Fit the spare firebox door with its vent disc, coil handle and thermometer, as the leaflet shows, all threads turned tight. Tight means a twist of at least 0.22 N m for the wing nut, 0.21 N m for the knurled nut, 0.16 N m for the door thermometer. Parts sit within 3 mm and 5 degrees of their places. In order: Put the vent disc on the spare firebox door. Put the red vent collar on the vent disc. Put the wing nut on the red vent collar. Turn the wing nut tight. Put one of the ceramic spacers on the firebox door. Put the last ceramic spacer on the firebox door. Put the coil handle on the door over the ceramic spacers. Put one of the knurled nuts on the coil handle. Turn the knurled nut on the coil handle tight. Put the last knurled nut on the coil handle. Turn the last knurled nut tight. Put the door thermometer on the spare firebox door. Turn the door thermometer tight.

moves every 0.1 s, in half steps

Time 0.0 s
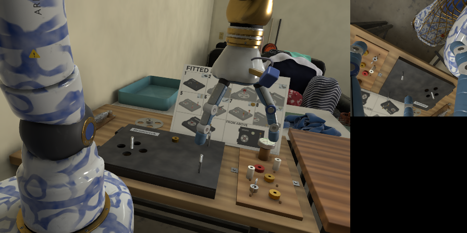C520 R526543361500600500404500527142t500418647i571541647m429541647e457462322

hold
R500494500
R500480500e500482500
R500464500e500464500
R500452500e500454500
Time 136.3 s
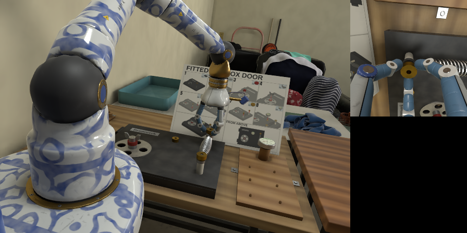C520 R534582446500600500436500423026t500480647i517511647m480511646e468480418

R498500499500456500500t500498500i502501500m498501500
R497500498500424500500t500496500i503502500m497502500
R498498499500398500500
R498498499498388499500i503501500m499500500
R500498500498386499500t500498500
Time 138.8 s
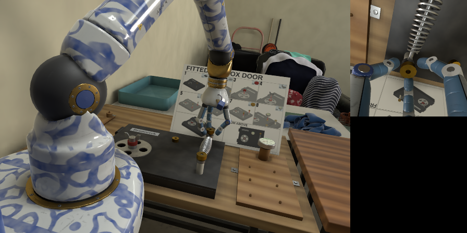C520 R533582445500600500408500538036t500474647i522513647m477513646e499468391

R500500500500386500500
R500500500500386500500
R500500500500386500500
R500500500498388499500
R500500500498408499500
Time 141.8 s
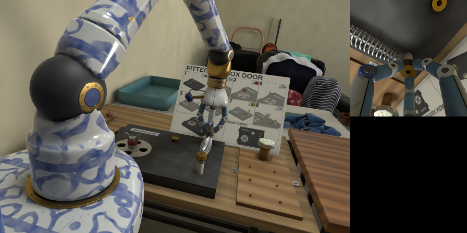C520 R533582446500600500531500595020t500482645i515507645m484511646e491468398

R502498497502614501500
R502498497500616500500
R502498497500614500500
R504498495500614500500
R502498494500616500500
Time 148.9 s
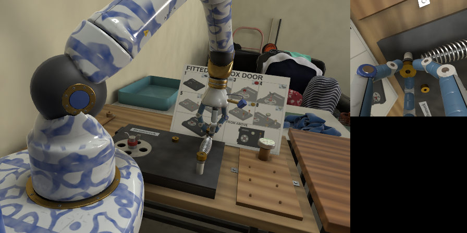C520 R534582445500600500410500457021t500481645i516507646m484511646e505469387

R499498502500614500500t500524487i469485478m530480477
R500498500500616500500i469486478
R500498500500614500500t500523487i468487478m529479478
R502498501500616500500
R500498500500616500500
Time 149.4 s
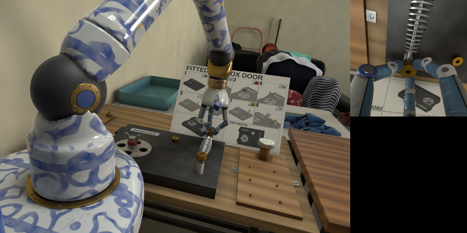C520 R533582445500600500418500557021t500482645i516507645m485512646e498468392

R502498501500614500500
R503498500500616500500
R501498498500616500500i467488477
R501498498500616500500
R501498498500616500500i467488478m529478477
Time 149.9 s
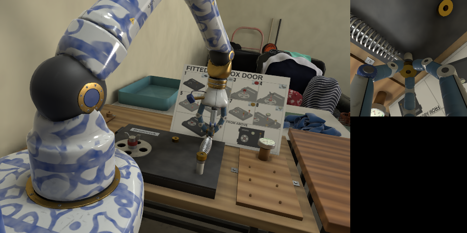C520 R533582446500600500520500598021t500482645i516507645m485512646e491468398

R501498498500614500500
R502498497500614500500
R502498497500616500500
R502498497500616500500e467508525
R501498496500616500500
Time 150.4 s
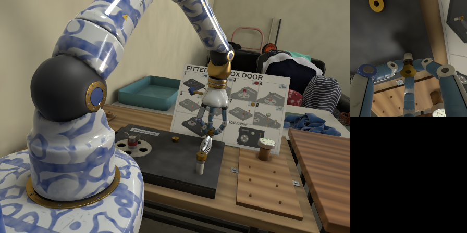C520 R534582446500600500595500531021t500482645i515508646m484511646e484469404

R501498496500616500500i467489478
R501498496500616500500
R501498496500616500500
R498498496500614500500
R498498496500616500500
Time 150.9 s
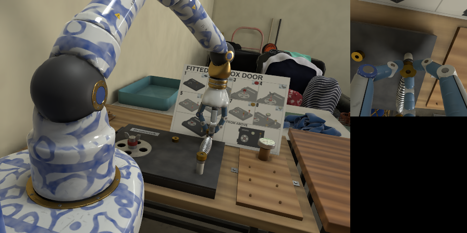C520 R534582446500600500574500432021t500482645i515508646m484511646e477473410

R498498496500614500500
R498498496499616502500
R498498496499614502500
R497498498500616500500i467490477m529479477
R497498498500612500500
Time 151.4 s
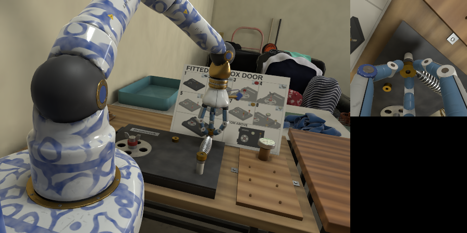C520 R534582445500600500478500402021t500482645i515508646m484511646e471478416

R496498499500592500500
R497498500500566500500
R497498500500536500500
hold
hold
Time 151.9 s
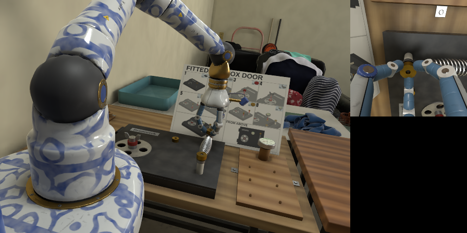C520 R534582445500600500432500427021t500482645i514509645m483510646e468481418

R497496500t500517491i475491484m524484484
R497496500500496500500t500506498i491497496m509494496
Rt500499500i500501500m500500501
R497496500500494500500t500499500i501501500m499500500
R497498500500476500500t500499499i501501499m499500499
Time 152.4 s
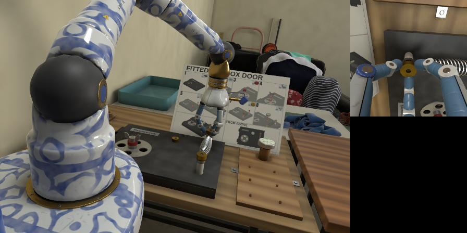C520 R534582445500600500434500425025t500479646i517510646m482511647e467480418

R498502499499452502500t500499499i501501499m498501499e507496495
R498502499499422502500t500497499i501501499m497502499
R498502499500398500500
R500500500500386500500t500499500m499501500
R501500498500384500500t500501500
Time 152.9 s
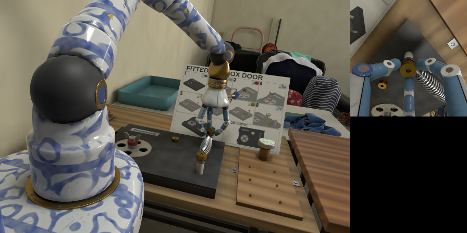C520 R534582445500600500512500401031t500476645i518512646m479513646e472477414

R500498500500384500500
R500498500500384500500t500499501i503501501m499500501
R501500498500384500500
R500500500500384500500t500498501i503501501
R500498500500384500500
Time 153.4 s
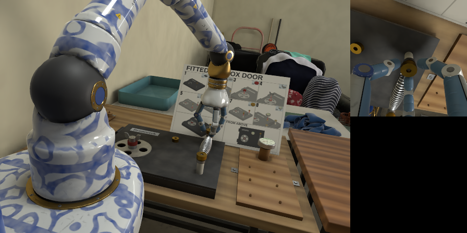C520 R534582445500600500588500453033t500476646i521513646m479512646e479472408

R500498500500384500500m499501500
R501500498500386500500
R501500498500384500500t500499500i501500500
R500500500500384500500
R500498500500384500500
